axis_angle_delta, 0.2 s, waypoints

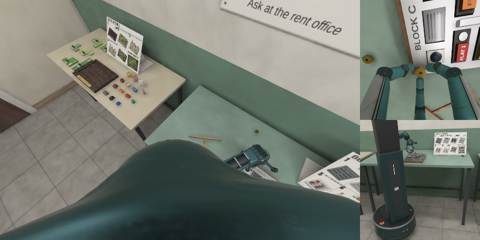R 196 -422 911, 0 0 -100, -10 100 0, 31, tips 0 -24 152, 20 12 152, -21 12 153. Base. Head -7 62. Camera 94 -8 1707, 47 -5 -88, -12 -99 0

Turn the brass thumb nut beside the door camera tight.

position: 0.0 0.0 0.0; rotation: 0.12 -0.68 -0.73 0.3; gripper: 2.5; thumb: 0.0 0.5 0.0; index: -0.3 -0.2 0.1; middle: 0.4 -0.3 0.0
base: 0.0 0.0 0.0
